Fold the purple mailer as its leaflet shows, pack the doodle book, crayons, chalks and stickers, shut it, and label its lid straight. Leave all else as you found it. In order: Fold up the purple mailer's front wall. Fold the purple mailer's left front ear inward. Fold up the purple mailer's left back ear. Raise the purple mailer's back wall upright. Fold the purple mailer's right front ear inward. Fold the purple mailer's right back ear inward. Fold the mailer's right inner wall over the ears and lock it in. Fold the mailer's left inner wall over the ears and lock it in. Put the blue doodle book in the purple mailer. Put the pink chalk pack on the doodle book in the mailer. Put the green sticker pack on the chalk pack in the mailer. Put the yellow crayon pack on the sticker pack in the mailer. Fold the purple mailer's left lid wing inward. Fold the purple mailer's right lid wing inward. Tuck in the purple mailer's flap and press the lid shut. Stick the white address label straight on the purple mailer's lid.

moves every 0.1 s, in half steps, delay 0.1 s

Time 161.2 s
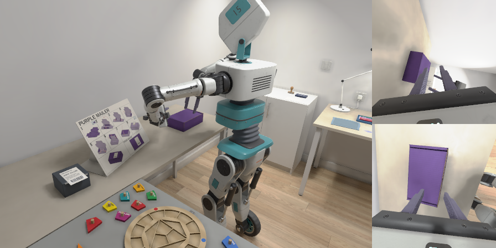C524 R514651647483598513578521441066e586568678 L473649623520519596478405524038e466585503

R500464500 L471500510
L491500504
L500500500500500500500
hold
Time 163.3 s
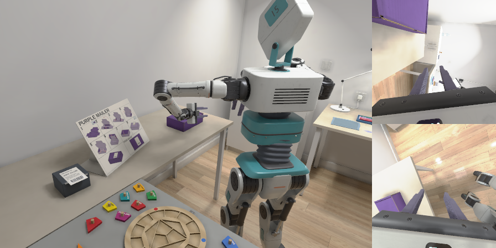C524 R594647621493598520534521408066e672566609 L544649626568519570494405532038e476586527

B457502443
B463502450
B470501459
L498502502 B478501469
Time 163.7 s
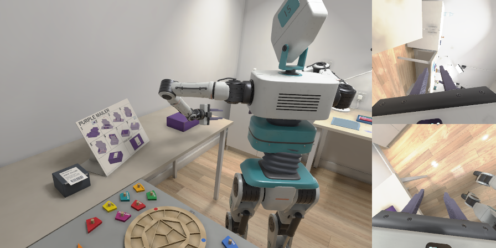C524 R615647604496598521517521404066e690566577 L567649617580519557500405532038e482585532

R498500502 B485501479
L498502502 B493500490
B499500501
B501500512
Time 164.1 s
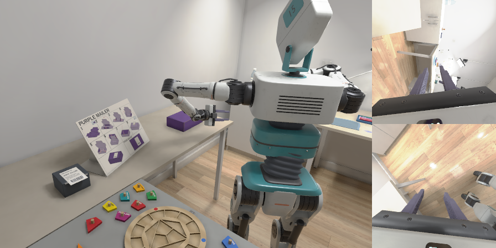C524 R622647596498598521510521403066e694566565 L575649613584519551502405532038e484585534

L498500500 B500500521
R497500497 B500500531
L498500498 B500500540
B499500547
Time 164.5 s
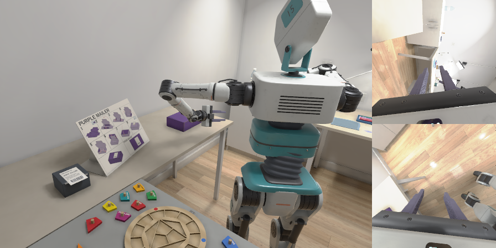C524 R615647597497598521516521404066e689566570 L567649610581520556500405532038e482585526

L498500500 B499500554
R498498500 B500500562
L498500500 B500500568
B500500572
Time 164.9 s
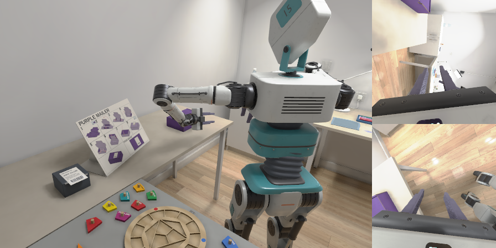C524 R596647595493598520532521408066e674566581 L546649600570520569495405532038e477585503

R500500498500498500500 B500500575
B500500577
R500500500 B500500577
B500500577
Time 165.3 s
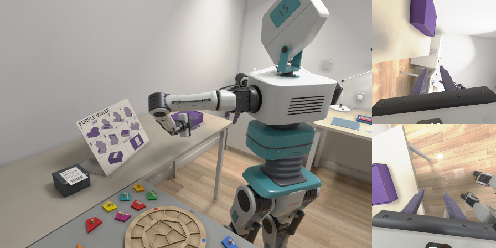C524 R568647586488598517556521420066e643566594 L518649579550520585487405530038e477585462

B500500576
B500500573
B500500568
B500500563
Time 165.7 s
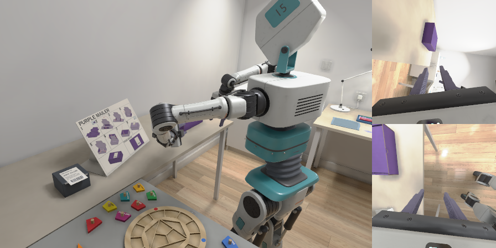C524 R548647575485598515571521433066e624566597 L501649557531519593481405526038e483585439

B500500557
B500500550
B500500542
B500500534
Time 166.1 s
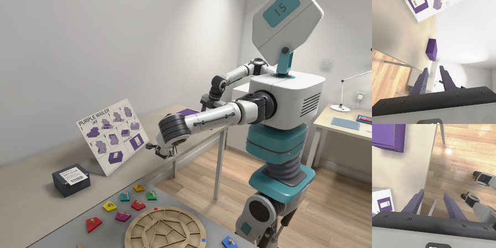C524 R531647560483598512583521448066e600566597 L489649533512519597476405522038e496585412

R502500502 L502500502 B500500524
B500500514
Re504494501 L501500504
R500500502498502500500
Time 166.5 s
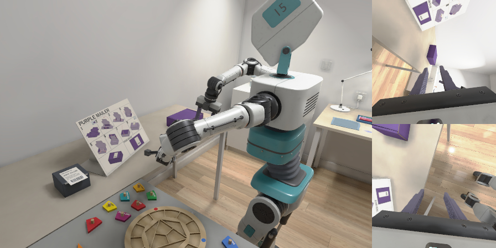C524 R527647554482598510586521454066e595566596 L486649525506519598475405520038e500586406

R500500500
R500500500500500500500
hold
hold
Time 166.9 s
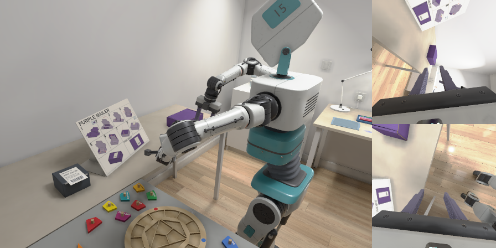C524 R527647555482598510586521453066e595566596 L487649526506519598475405520038e500586406

L495500497
L471504481
L442508464
L421510449
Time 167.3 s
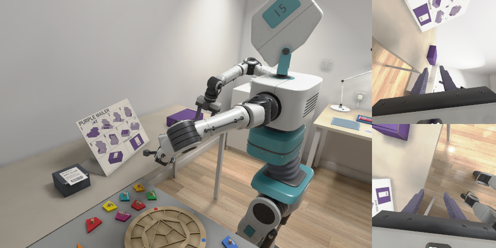C524 R527647555482598510586521453066e595566596 L482650523506519598475405520038e500585406

L410512443
L407514442
L407514442498498500500
L405512439493488503500
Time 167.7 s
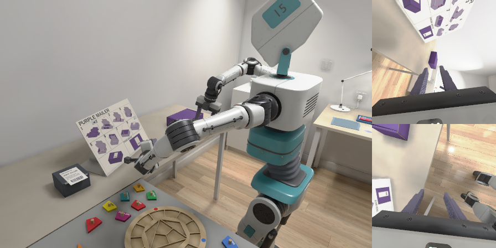C524 R527647555482598510586521453066e595566596 L462652510507520598475405521038e498587410

L405514438487476503500
L408516436485470505500
L410516436485470505500e507490487
L411518433483470504500e504490491
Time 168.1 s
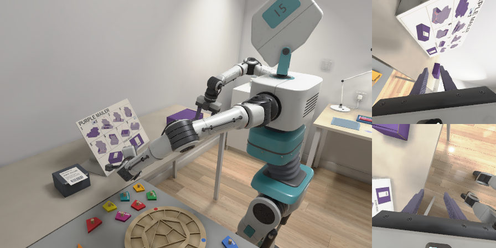C524 R527647555482598510586521453066e595566596 L441655496489529595473407525038e499586408

L414518429483470504500
L416520428483470504500
L418522426485470505500
L421526425485470503500
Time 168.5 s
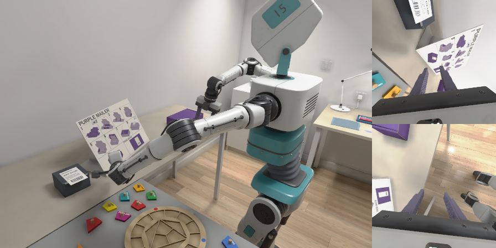C524 R527647555482598510586521453066e595566596 L424659482470539587470409530038e500585407

L423526425483470502500
L427524426483472504500
L432524429483472504500
L442520440485470505500
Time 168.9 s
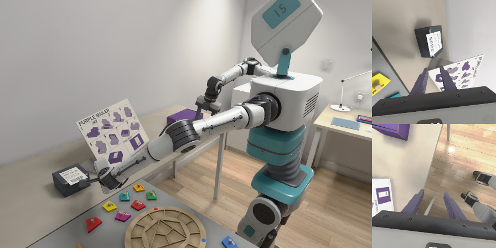C524 R527647555482598510586521453066e595566596 L405665463449549571465413535038e498587409

L455516453485472505500
L478508472489482502500
L494502492
hold
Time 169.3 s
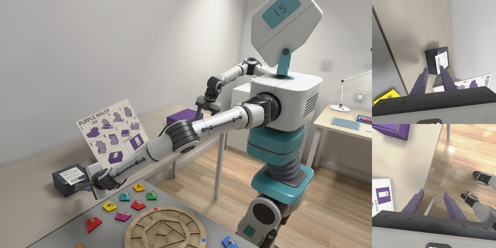C524 R527647555482598510586521453066e595566596 L397668455438553557461415536038e499587408

hold
hold
hold
L481506520
L463512539500502500500
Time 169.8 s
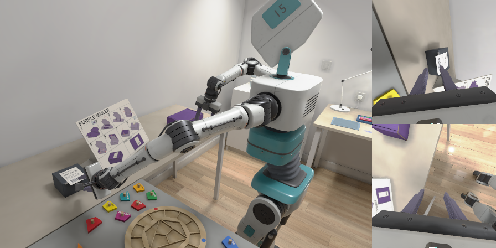C524 R527647554482598510586521453066e595566596 L396669456438553557461415536038e497588411

L459510544
L466502533500500500462
L481486518
L495478505
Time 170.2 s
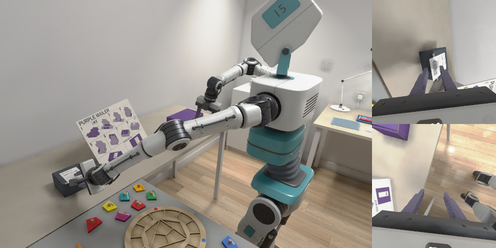C524 R527647555482598510586521453066e595566596 L389669464439553558461415536038e493592421

L500484500
hold
hold
hold
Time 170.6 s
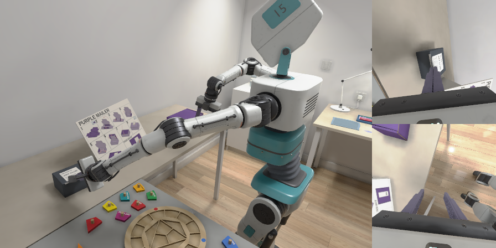C524 R527647555482598510586521453066e595566596 L389667464438553558461415536000e493590420

hold
L500468500503502505500
L500434498506500508500
L504410499508490508500
L507402506511478507500
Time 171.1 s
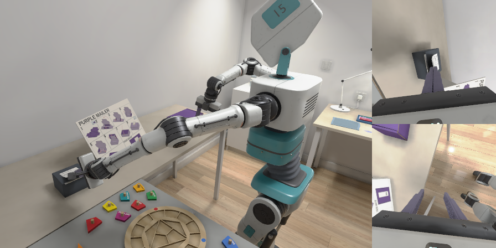C524 R527647555482598510586521453066e595566596 L389657464435549559464413533000e496583412

L517432516506466499500
Re500498500 L529472525498456489500e525492463
L547492527493452484500e513502480
L567502521488450481500e498498498
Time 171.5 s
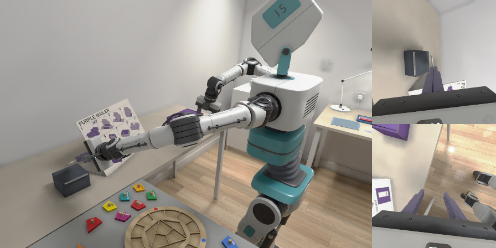C524 R527647555482598510586521453066e595566596 L394645468423550539453414519000e502580402

L581494521489450485500
L599492523491452488500
L608488520492454490500
L612484519495460493500
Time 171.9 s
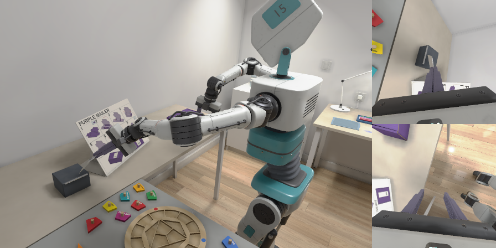C524 R527647555482598510586521453066e595566596 L414643473420560506440420505000e499578407

L611484517497466495500
L607486516500470498500
L596490518502476498500
L580494516504482499500e482484545
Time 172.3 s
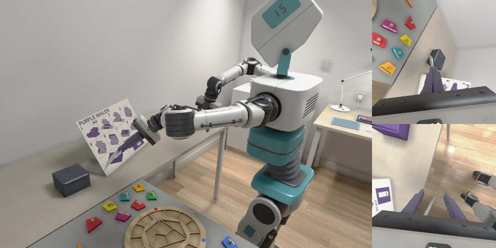C524 R527647555482598510586521453066e595566596 L435639476423562488438422492000e496577413

L555500512502488498500
L523502505
L506504499500498498500
L500502500
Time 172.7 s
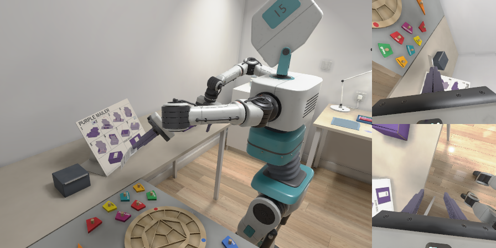C524 R527647555482598510586521453066e595566596 L448638478424563482439422485000e493575419

hold
hold
hold
L500502502
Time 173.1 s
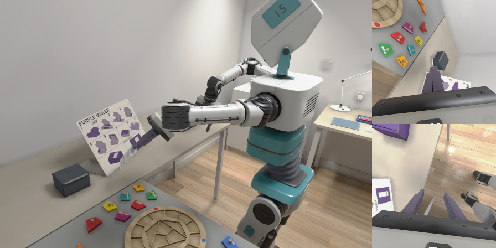C524 R527647555482598510586521453066e595566596 L448638479424563482439422484000e493575419

hold
hold
hold
B500500498
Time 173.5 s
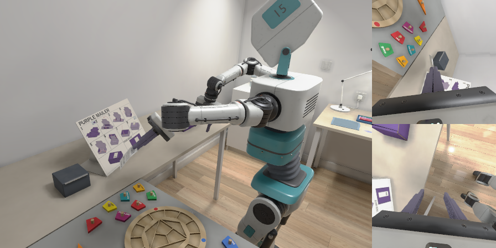C524 R527647555482598510586521453066e595566596 L448639479424563482439422484000e493575419

B500500492
B500500482
B500500473
R502500502 L499498504 B500500465
